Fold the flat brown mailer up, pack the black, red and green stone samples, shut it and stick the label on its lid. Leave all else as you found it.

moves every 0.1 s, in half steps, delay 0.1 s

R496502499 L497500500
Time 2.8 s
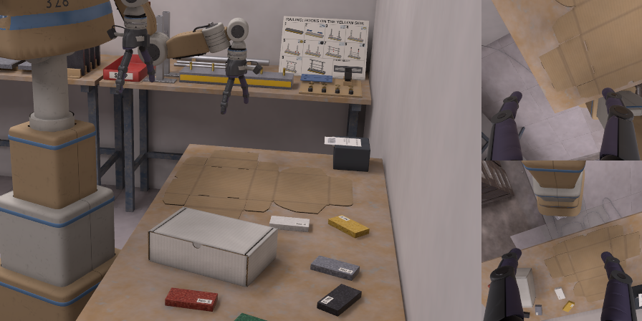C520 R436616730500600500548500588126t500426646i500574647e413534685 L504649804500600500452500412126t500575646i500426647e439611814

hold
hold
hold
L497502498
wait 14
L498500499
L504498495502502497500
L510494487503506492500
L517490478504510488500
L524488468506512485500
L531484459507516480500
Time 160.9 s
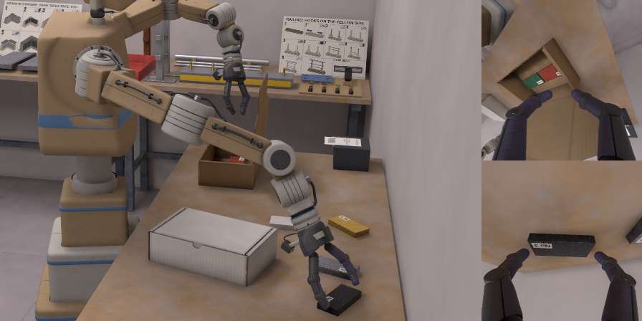C520 R560688584545582465561500579105t500439646i500561647e478609614 L506654805513591460564523573030t500524646i500477647e446581854

R497510500t500501500i500495500
R497506500t500503500i500495500
Rt500504500i500495500
Rt500499500i500495500
Rt500505501i500490501
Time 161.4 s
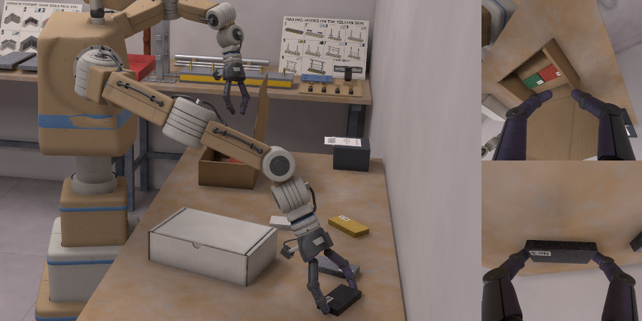C520 R560690584546582465561500579098t500441646i500555646e478610614 L506654805513591460564523573030t500524646i500477647e446581854

Rt500522501i500468499
R497498500t500537497i500449490
R497492500t500541495i500443486
R497480500t500542494i500442484
R499464502i500441484
R499448502e496456492
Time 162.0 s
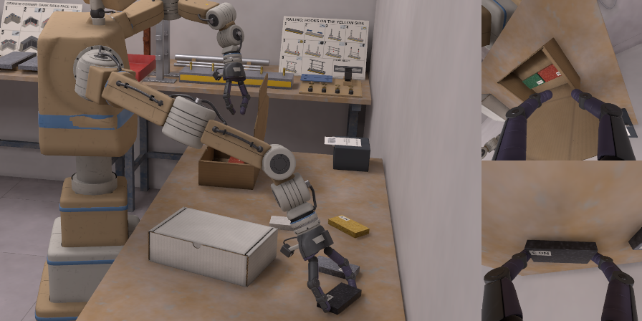C520 R559687584545582465561500579093t500444646i500553647e477607613 L506654805513591460564523573030t500524646i500477647e446581854

R498434503
R496430502
R499430502
R497418500
R498416503
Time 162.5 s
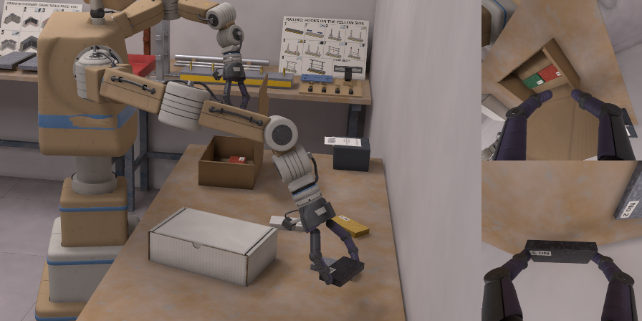C520 R560671584546582465561500580093t500444646i500553647e475599610 L506654805513591460564523573030t500524646i500477647e446581854

R498446503
R497480500
hold
hold
R487500530500484500500
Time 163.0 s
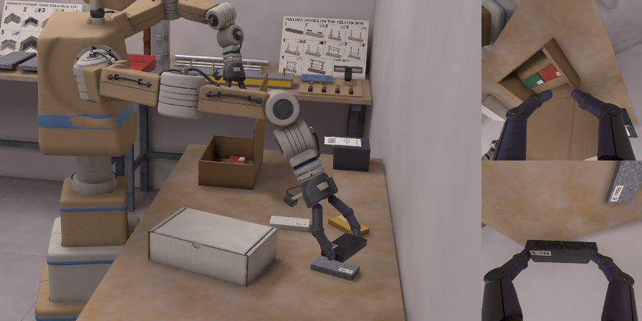C520 R560659584545582465561500580093t500444646i500553647e474593609 L506654805513591460564523573030t500524646i500477647e446581854

R477500560500468500500
R471498571498462499500
R471500568500460500500
R474500568500460500500
R475500569501460498500
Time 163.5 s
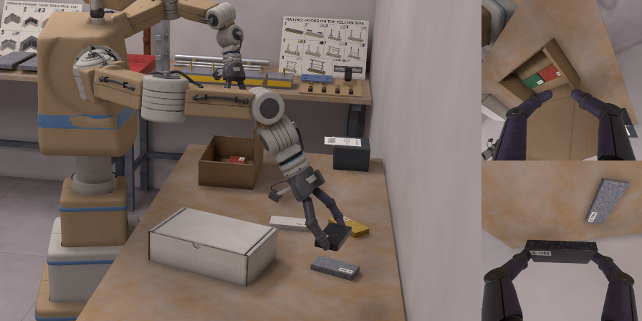C520 R554659599554582480534501594093t500444646i500553647e463594600 L506654805513591460564523573030t500524646i500477647e446581854

R474500568503462500500
R472500567502462501500
R470500570500460500500e482492491
R463500572500460500500
R460500573500462500500
